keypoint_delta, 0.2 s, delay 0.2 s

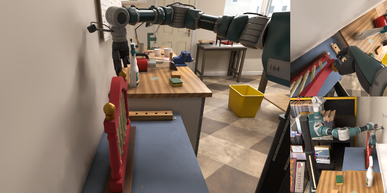R -106 210 721, 21 89 -42, -26 46 85, 15, tips 27 50 115, 24 79 125, 6 80 125, -10 40 64, -21 40 56. Base. Camera 1295, -1 41 91, 100 1 0

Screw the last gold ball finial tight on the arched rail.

R522451488518473452483527550t482448508i500503500m500503500r500500502l500500502 B500501502
